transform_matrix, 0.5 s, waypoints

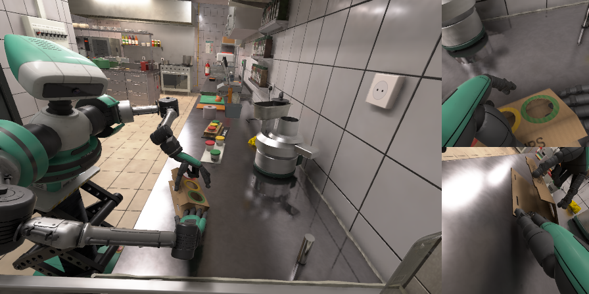R 577 -160 791, 4 20 -98, -18 97 19, 30, tips 56 104 74, 27 144 97, 4 154 101, -18 145 97, -40 123 85. L 549 -3 886, 13 -38 -92, -89 -46 6, 96, tips 16 13 122, 24 -106 124, 7 -106 125, -10 -40 66, -22 -39 59. Base. Camera 693 -606 1345, -7 90 -43, 99 11 7
right matrix: -0.984 -0.176 0.039 0.577 -0.164 0.965 0.204 -0.160 -0.073 0.194 -0.978 0.791; gripper: 0.030; thumb: 0.056 0.104 0.074; index: 0.027 0.144 0.097; middle: 0.004 0.154 0.101; ring: -0.018 0.145 0.097; little: -0.040 0.123 0.085
left matrix: 0.442 -0.888 0.128 0.549 -0.805 -0.456 -0.380 -0.003 0.395 0.065 -0.916 0.886; gripper: 0.096; thumb: 0.016 0.013 0.122; index: 0.024 -0.106 0.124; middle: 0.007 -0.106 0.125; ring: -0.010 -0.040 0.066; little: -0.022 -0.039 0.059
base: 0.000 0.000 0.000

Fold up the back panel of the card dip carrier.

right matrix: -0.984 -0.172 0.039 0.578 -0.168 0.981 0.102 -0.168 -0.056 0.094 -0.994 0.769; gripper: 0.015; thumb: 0.056 0.104 0.075; index: 0.026 0.128 0.110; middle: 0.005 0.124 0.124
left matrix: 0.476 -0.878 0.052 0.546 -0.788 -0.452 -0.419 -0.006 0.391 0.159 -0.906 0.855; thumb: 0.015 0.007 0.123; middle: 0.006 -0.107 0.125; little: -0.021 -0.039 0.059
